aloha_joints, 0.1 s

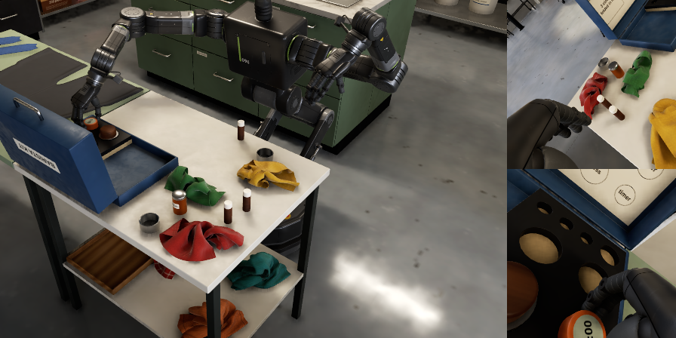R joints 105 47 -99 78 70 -57 44, 671 -307 56, 0 0 -100, 100 -9 0, 44, tips 15 15 125, 25 74 125, 6 74 126, -10 43 56, -22 42 51. L joints 134 78 -77 85 104 -101 -11, 420 468 334, 0 0 -100, -90 43 0, 96, tips 15 12 123, 21 -106 124, 4 -106 125, -13 -107 122, -28 -104 102. Torso joints 180. Base. Camera 1586 1029 1044, -65 -45 -61, -58 81 3
[2.345, 1.362, -1.337, 1.480, 1.813, -1.771, -0.189, 1.00, 0.015, 0.012, 0.123, 0.021, -0.106, 0.124, 0.004, -0.106, 0.125, -0.013, -0.107, 0.122, -0.028, -0.104, 0.102, 1.831, 0.824, -1.720, 1.366, 1.217, -0.999, 0.763, 0.46, 0.015, 0.015, 0.125, 0.025, 0.074, 0.125, 0.006, 0.074, 0.126, -0.010, 0.043, 0.056, -0.022, 0.042, 0.051, 0.180, 0.000, 0.000, 0.000]

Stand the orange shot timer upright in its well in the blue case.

[2.345, 1.362, -1.337, 1.480, 1.813, -1.771, -0.189, 1.00, 0.015, 0.012, 0.123, 0.021, -0.106, 0.124, 0.004, -0.106, 0.125, -0.013, -0.107, 0.122, -0.028, -0.104, 0.102, 1.832, 0.824, -1.720, 1.367, 1.217, -1.000, 0.763, 0.48, 0.015, 0.014, 0.125, 0.024, 0.075, 0.125, 0.006, 0.075, 0.126, -0.010, 0.042, 0.057, -0.022, 0.042, 0.051, 0.180, 0.000, 0.000, 0.000]
